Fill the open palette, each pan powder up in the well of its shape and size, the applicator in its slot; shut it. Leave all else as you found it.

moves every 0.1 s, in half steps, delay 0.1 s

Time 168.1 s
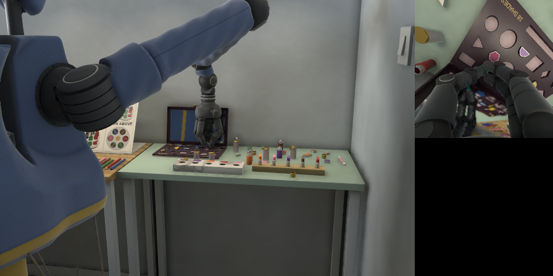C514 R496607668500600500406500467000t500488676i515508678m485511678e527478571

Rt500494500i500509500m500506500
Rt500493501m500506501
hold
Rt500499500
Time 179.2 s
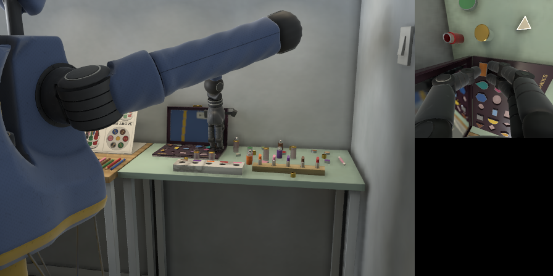C514 R506607665507596526476527407012t500482676i515517678m485516678e548494550

Rm500502501
hold
hold
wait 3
R497484498
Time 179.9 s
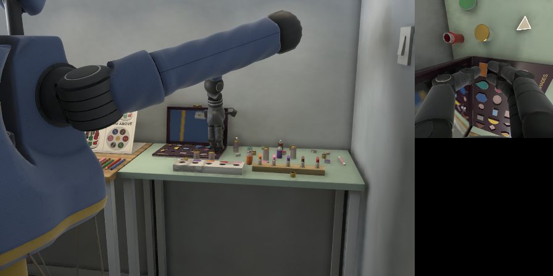C514 R506607665507596526476527407012t500482676i515517678m485516678e548494550

R495466492
R491444480i500499500
R489432468m500499499e504466467
R496448456
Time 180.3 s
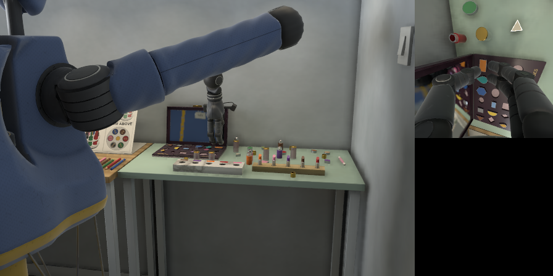C514 R505597661507596526476527407012t500482676i515517678m485518679e548489545

R512474453498496499500
R541490459494490499500
R568494464492488498500
R589496465491484499500e520502447
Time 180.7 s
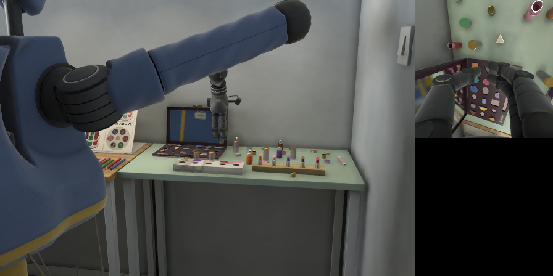C514 R514593652507597524482524405012t500482676i515517678m485517678e552488535

R600496462491482499500
R605496461492482498500
R607496462492482498500
R609496463490482497500e509500466
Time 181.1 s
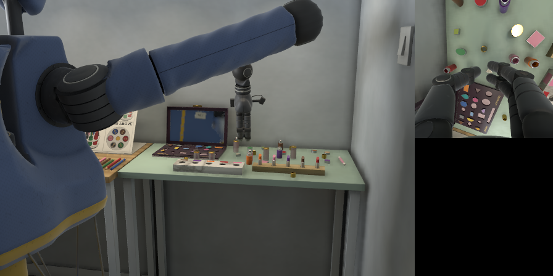C514 R538593644504598518496518402012t500482676i515517678m485517678e556489523

R606496464490482497500
R604494463492482498500
R605496461491482499500
R608496460491480499500e502502492
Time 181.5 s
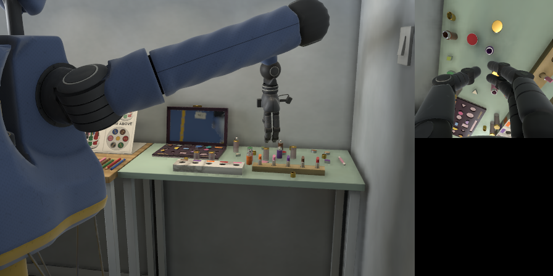C514 R562593635503599512510512401012t500482676i515517678m485517678e558489517

R607496462492480498500e499496502
R606496464492482498500
R606494464492482498500
R607496462492480498500
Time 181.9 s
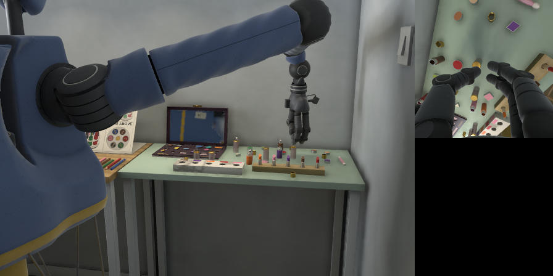C514 R586593627501600506524506403012t500482676i515517678m485517678e557488517

R601498465492482498500
R583506471494486499500
R563512477494488499500e494510536
R540516484e496510530
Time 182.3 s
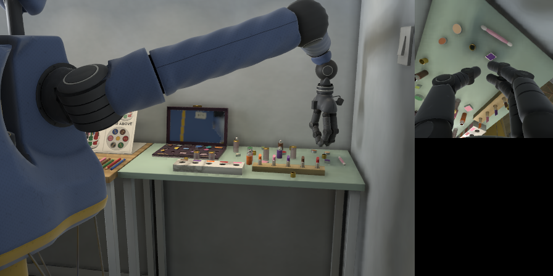C514 R606595621499600501536501407012t500482676i515517678m485517678e557489522

R518512494497496498500
R505506496499498497500
hold
hold
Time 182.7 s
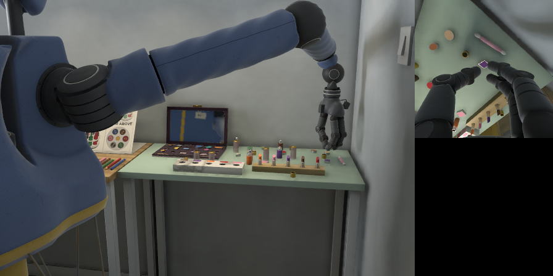C514 R609598620500600500537500407012t500482676i515517678m485517678e556490523

hold
R495516501
R492534502500502500500
R495540501
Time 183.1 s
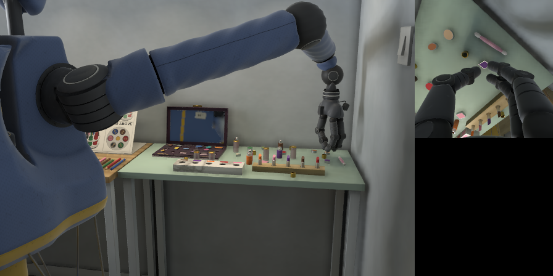C514 R608602620500600500537500407012t500482676i515517678m485517678e557492524

R497536501
R497528498
R496514500
R497504501
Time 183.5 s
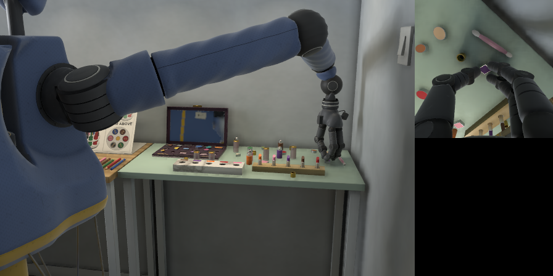C514 R608609620500600500537500407012t500482676i515517678m485517678e558496524

hold
hold
hold
Rt500504500i500494499m500496500
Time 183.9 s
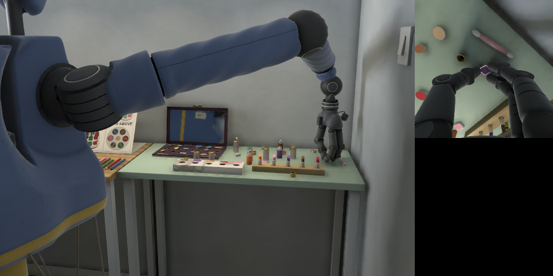C514 R608609620500600500537500407012t500482676i515517678m485517678e558496524

Ri500494499
Rt500504500i500495500m500496500
Rt500504500i500496500m500495500
Rt500504500i500501500m500501500
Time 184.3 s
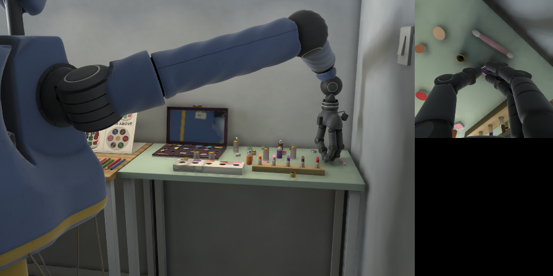C514 R608609620500600500537500407004t500486676i515512678m485513678e558496524

Rt500504500m500501500
Rt500504501
Rt500502499i500496499m500495499
Rt500506497i500492498m500491498
Rt500509494i500489496m500489496
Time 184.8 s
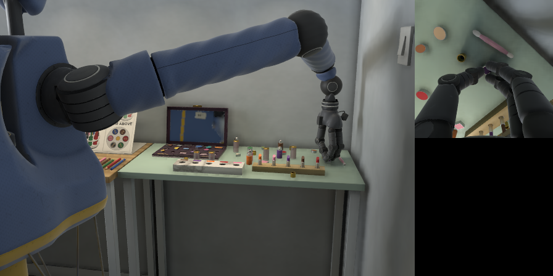C514 R608609620500600500537500407001t500490677i515512678m485513678e558496524

hold
Rt500510495
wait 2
R496486500t500508496i500492497m500492497
R492470502500502500500t500507497i500493498m500493497
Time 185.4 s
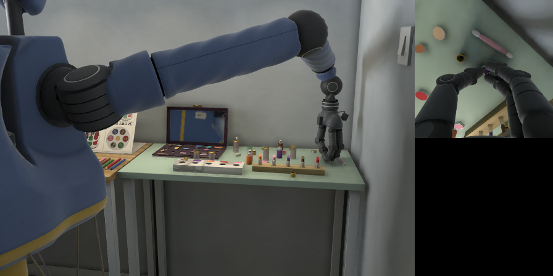C514 R608608620500600500537500407000t500488676i515511678m485512678e558495524

R478444505500508500500t500506498i500494498m500494498
R461426511500514500500t500505498i500496498m500496498
R440434518500522500500t500503499i500497499m500497499
R424454525499530502500e492482509
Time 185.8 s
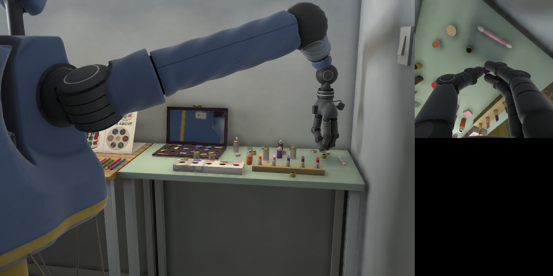C514 R600595623501600501526500404000t500488676i515510678m485512678e557490522

R413476527499536502500t500504498m500496499
R410490530497536501500i500496498m500496498
R410498530499536502500e489486522
R408498529499536502500e487480522
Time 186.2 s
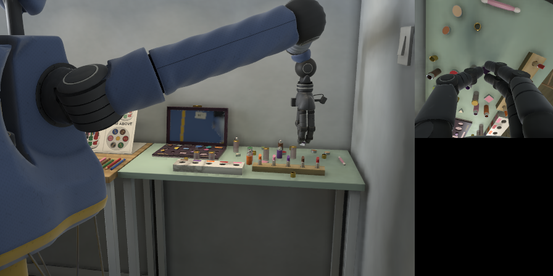C514 R581593629501600500500500400000t500488676i515510678m485511678e555486524

R406494528500538500500e492494521
R408496529500538500500e495502520
R410498530501536503500e486486531
R410498530501536503500e484484535
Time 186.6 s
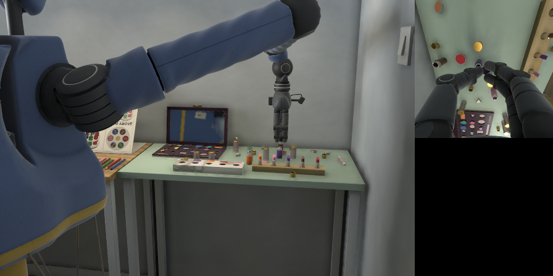C514 R561593635501600500472500404001t500487676i515510678m485511678e552483528

R408496529499538502500e487494534
R411496528500536500500
R411498528500536500500e490506536
R410498530499536502500e477484542
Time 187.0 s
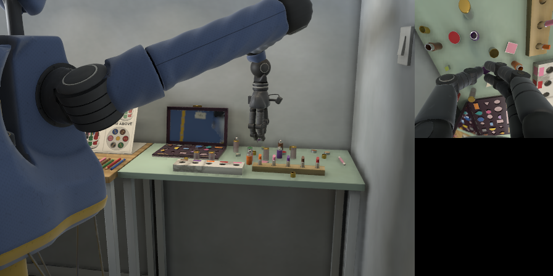C514 R542593641501600499446500416001t500487676i515510678m485511678e549481535

R410498530499536502500e474480543
R408496529500536500500e481496542
R410496530502538501500e486508543
R411498528499538502500e482508545
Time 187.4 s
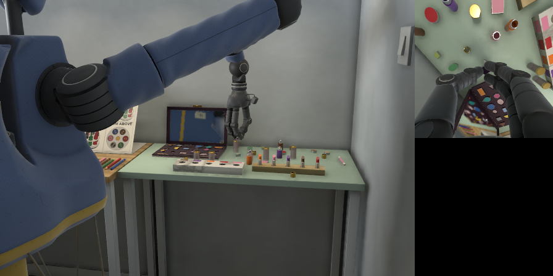C514 R522593648501600499425500434001t500487676i515510678m485511678e544478545

R410498530500536500500e467486550
R410496530500536500500e464480548
R408494529500536500500e470494550
R411498528500536500500e474510550
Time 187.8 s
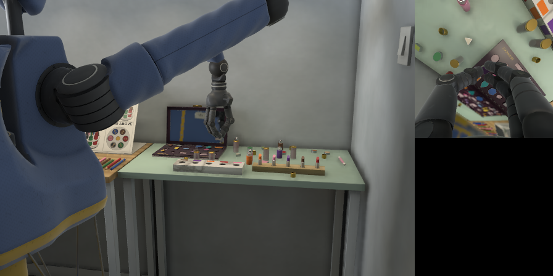C514 R502593654501600499409501458001t500487676i515510678m485511678e536475556

R411500528500536500500e474512550
R410498530502536501500e462494552
R410496530502536501500e453480551
R408496529500538500500e454492554
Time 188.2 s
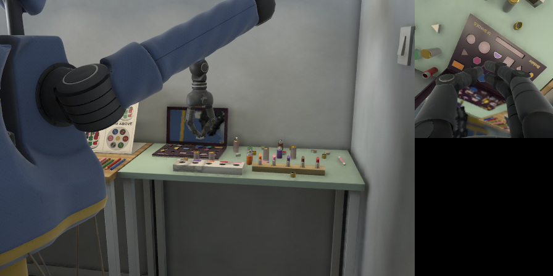C514 R483593660501600499401501484001t500487676i515510678m485511678e527473567

R410496530500538500500e461508553
R412500529500536500500e464518555
R412510529500536500500e464524555
R416522527500534500500e464530555
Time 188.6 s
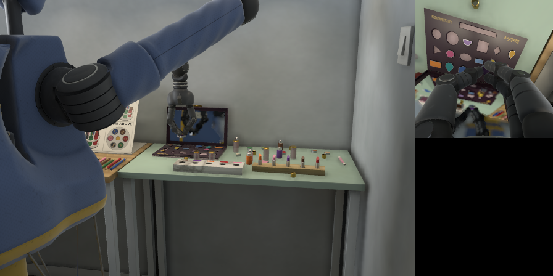C514 R463594667501600498401501513001t500487676i515510678m485511678e518475579

R430536523500528500500e470536550
R449544516500520500500
R469538509502512501500
R485524502t500504498i500498499m500498499
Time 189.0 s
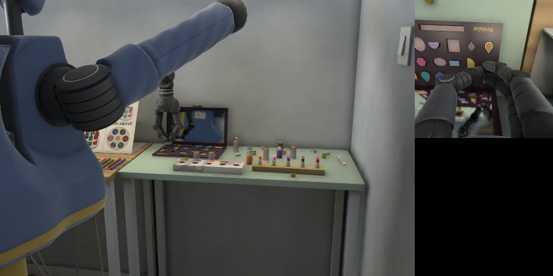C514 R452603671501600498404502529001t500487676i515510678m485511678e513481588

R494510499t500503499
hold
hold
R498498496502498501500
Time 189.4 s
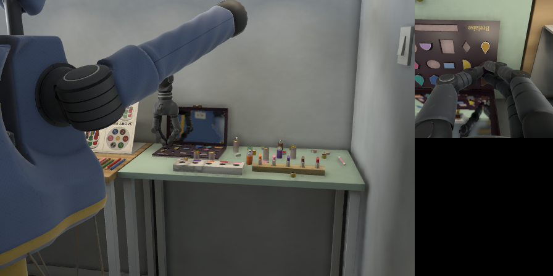C514 R451604671501600499404501529001t500487677i515510677m485511678e513483588

R497500493
R497502493502498501500
R498506496
R498506499
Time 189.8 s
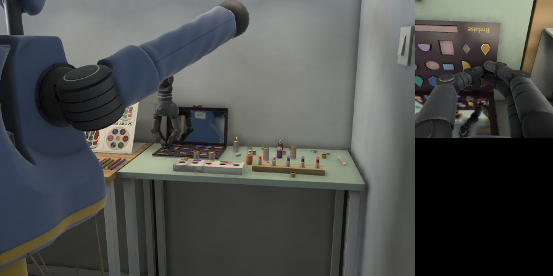C514 R451605670500600500404500527001t500487677i515510677m485511678e515483587

R498506499
R498506499
R498506499
hold
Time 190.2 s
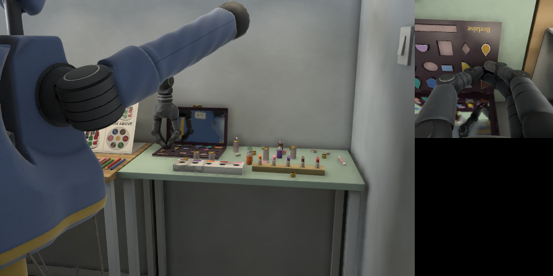C514 R451607669500600500404500527001t500487677i515510677m485511677e515485588

R497500501t500504498
hold
Rt500505498i500497499m500497499
hold
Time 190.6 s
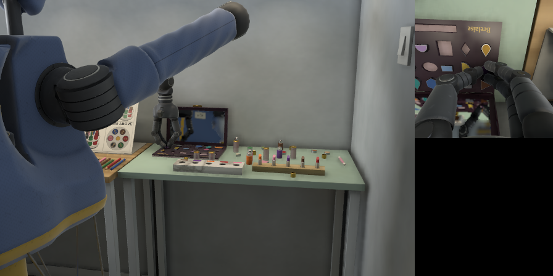C514 R451607669500600500404500528001t500487676i515510677m485511677e515485588

Rt500502499i500499500m500499500
Rt500498499i500504500m500503500
Rt500495500i500506500m500506500
Rt500494501i500507501m500506501
Rt500494501
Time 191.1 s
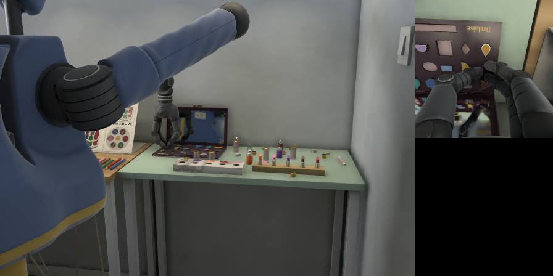C514 R451607670500600500404500527006t500485676i515514677m485514677e515485588

hold
Rt500497501
hold
Rt500501500
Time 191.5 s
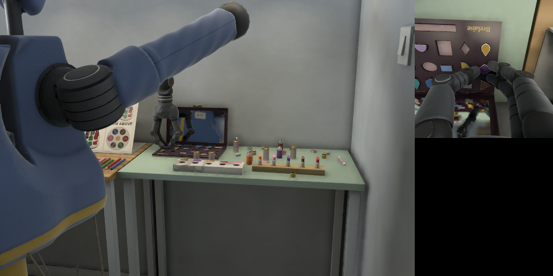C514 R451607670500600500404500527014t500480677i515517678m485517678e515485588

hold
hold
R498498499500496500500
R499500497500490500500t500501500
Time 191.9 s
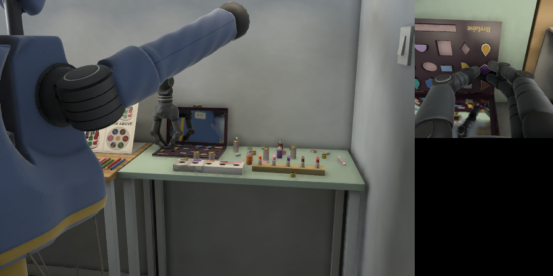C514 R451607670500600500404500527013t500481677i515517678m485517678e515485588

hold
R498498499t500501500
hold
hold
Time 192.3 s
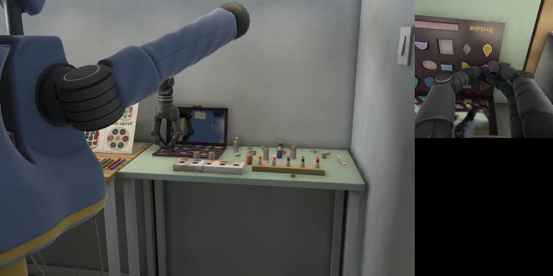C514 R451607669500600500403500523012t500482677i515517678m485517678e515485588

hold
Rt500505500i500494500m500494500
hold
Rt500505500
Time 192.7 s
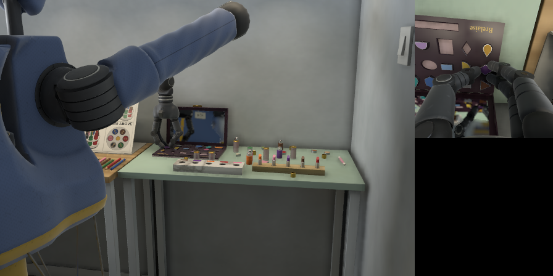C514 R451607669500600500403500523009t500483677i515515679m485515679e515485588

Rt500506499i500494499m500499499
Rt500506500i500495500
Rt500501499i500498499m500498499
Rt500504498i500496498m500494499
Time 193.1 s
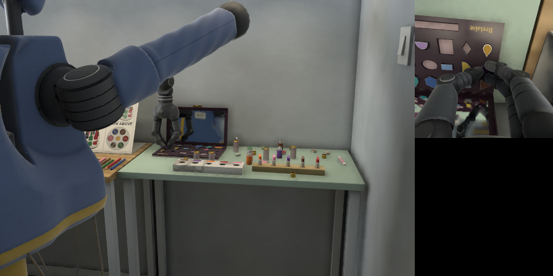C514 R451607669500600500403500523000t500489677i515511679m485512678e515484588

Rt500508496i500492496m500491498
Rt500511495i500491495m500490496
hold
Ri500491496
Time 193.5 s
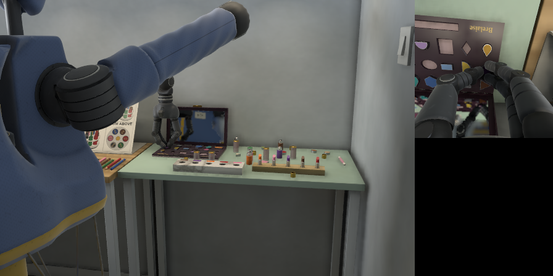C514 R451607669500600500403500523000t500488676i515510678m485511679e515484588

hold
hold
R497498501500502500500
R497498501500504500500
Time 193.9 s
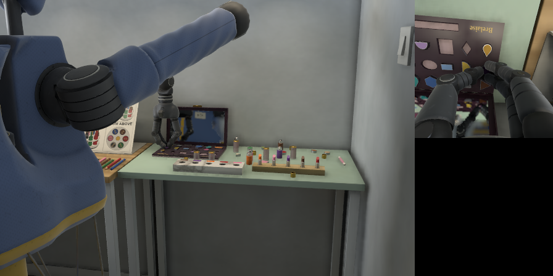C514 R451607669500600500403500523000t500488676i515510678m485512678e515485588

R496498500t500509496i500492497m500491497
Rt500510495i500491496m500491496
R497500501t500511495m500490496
R497502501
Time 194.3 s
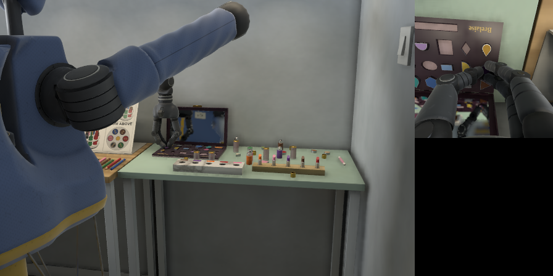C514 R451607670500600500403500525000t500488676i515510678m485511678e515485588

Rt500510496i500492497m500492497
Rt500511495i500491496m500491496
hold
hold
R498498499
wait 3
Rt500510495i500492496
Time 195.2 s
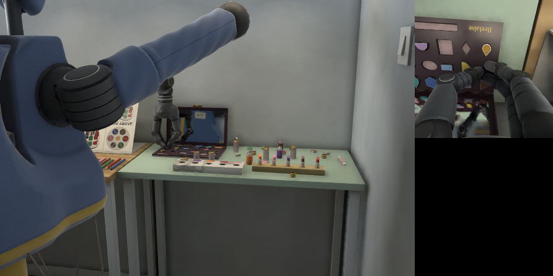C514 R451607670500600500403500525000t500488676i515510678m485511678e515485588

Rt500505498i500497498m500496498
Rt500498499i500503499m500503499
Rt500494500i500506500m500506500
Rt500493500i500507500m500506500
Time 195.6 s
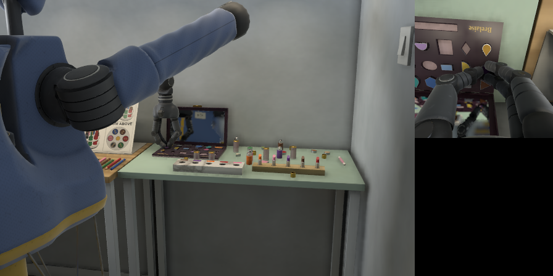C514 R451607670500600500403500525003t500486676i515512677m485513677e515485588

Rt500495501i500505501
hold
hold
R498484499
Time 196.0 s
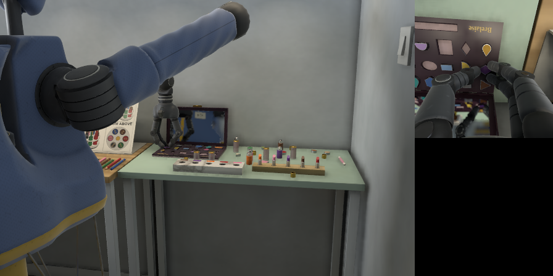C514 R451607669500600500403500525013t500481676i515517678m485517678e515485588

R503468495
R519446484
R537434469502498501500
R563448454e549472434
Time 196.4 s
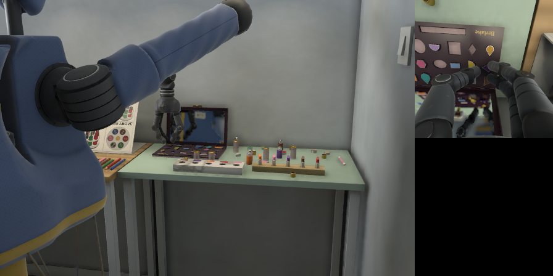C514 R456597666499600501403499524013t500481677i515517678m485517678e519479581

R581472444499498502500e559486426
R590488447499496502500e559498426
R598496454499496502500e555502428
R600498467
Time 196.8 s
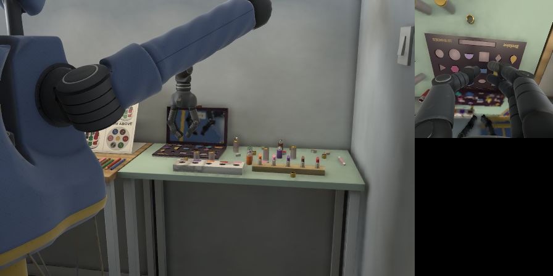C514 R476594655498600501402498522013t500481677i515517678m485517678e532477564

R602498478500498500500
R607498492500496500500
R612496504500496500500e523508465
R617496519500496500500e514506480
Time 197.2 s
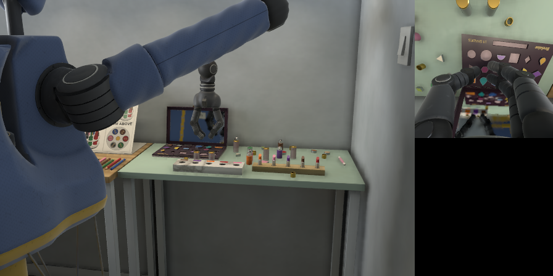C514 R500594653497600501402497520013t500481677i515517678m485517678e540479553

R619496532e507510497
R620496545501498498500e499514513
R617500550503498499500e491516530
R600506547503498499500e488518535
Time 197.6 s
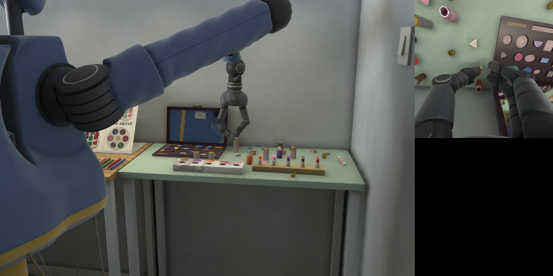C514 R527594662495600501402495518013t500481677i515517678m485517678e540481555

R579514539
R548516524502498497500
R520512514
R504506505
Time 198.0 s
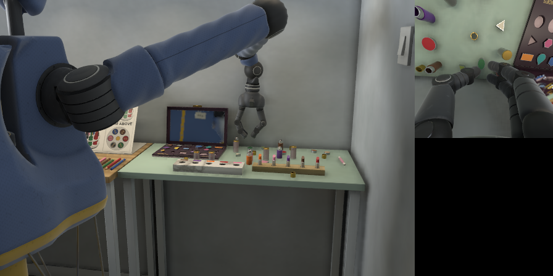C514 R539598668495600501401495516013t500481677i515517678m485517678e539484559

hold
hold
hold
R496514500500498500500
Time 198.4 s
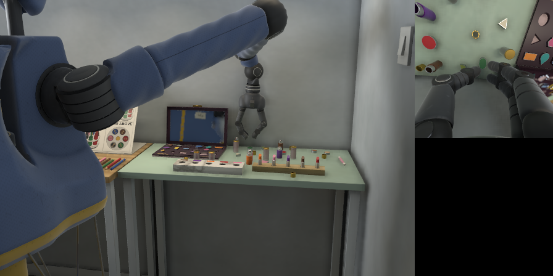C514 R540598669496600501401496516013t500481677i515517678m485517678e539484559

R494532499500496500500
R496542500
R497538501
R498528499
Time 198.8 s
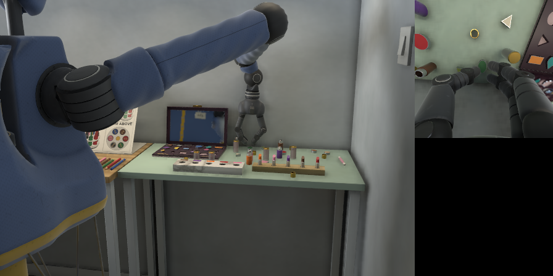C514 R539607669495600501401495515013t500481677i515517678m485517678e540489561

R497516498
hold
hold
R497498501
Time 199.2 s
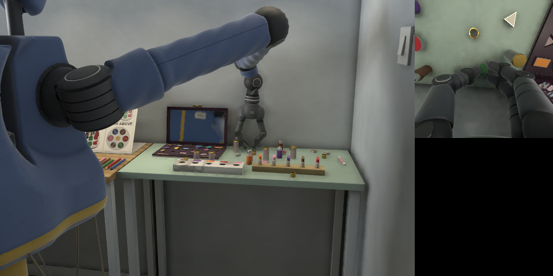C514 R539609668496600501401495515013t500481676i515517678m485517678e540490561

hold
Rt500504500i500496500m500496500
Rt500505500i500495500
Ri500495500m500495500
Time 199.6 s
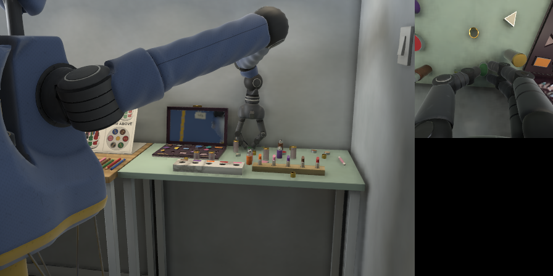C514 R539609669496600501401495515008t500484676i515515678m485515678e540490561

Rt500504500i500495500m500495500
Rt500505500i500494500m500495500
Rm500499500
R498500499t500506499i500498499m500500499
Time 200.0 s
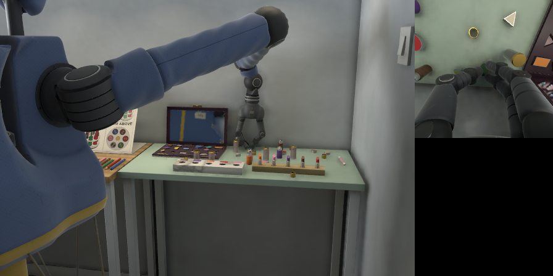C514 R539609669496600501401495515001t500488677i515512679m485512679e540490561

Rt500503498i500496497m500496498
Rt500506497i500493496m500493497
Rt500509495i500489495m500489496
Ri500490496
